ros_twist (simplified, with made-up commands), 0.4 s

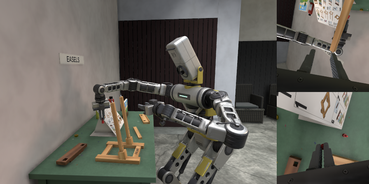R 557 -312 843, -10 -16 -98, -99 9 9, 6. L 395 -11 972, 13 -99 -1, 99 13 -10, 38. Base. Camera 875 893 1198, -44 -89 -14, -89 45 -1

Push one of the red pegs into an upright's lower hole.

right_twist: {linear: {x: -0.132, y: 0.093, z: 0.166}, angular: {x: 0.67, y: -0.19, z: 0.33}}
right_gripper: {position: 0.000}
left_twist: {linear: {x: -0.025, y: -0.017, z: 0.001}, angular: {x: -0.08, y: -0.10, z: -0.12}}
left_gripper: {position: 0.038}
cmd_vel: {linear: {x: 0.000, y: 0.000}, angular: {z: 0.000}}
